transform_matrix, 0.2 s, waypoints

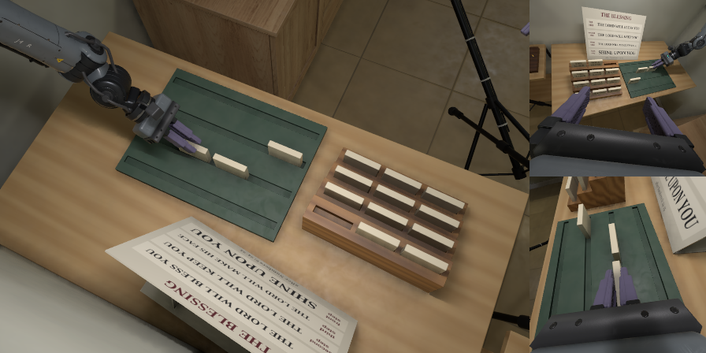R 126 -338 71, 67 28 -68, 39 -92 0, 13. L 438 115 407, -5 -78 -63, -100 2 5, 94. Base. Camera 587 -453 998, -30 19 -94, 66 75 -6
right matrix: 0.631 0.388 0.672 0.126 0.267 -0.922 0.281 -0.338 0.729 0.002 -0.685 0.071; gripper: 0.013
left matrix: 0.027 -0.998 -0.049 0.438 -0.628 0.021 -0.778 0.115 0.778 0.052 -0.626 0.407; gripper: 0.094
base: 0.000 0.000 0.000

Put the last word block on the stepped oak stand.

right matrix: 0.631 0.388 0.672 0.127 0.268 -0.922 0.281 -0.338 0.728 0.003 -0.685 0.103; gripper: 0.000
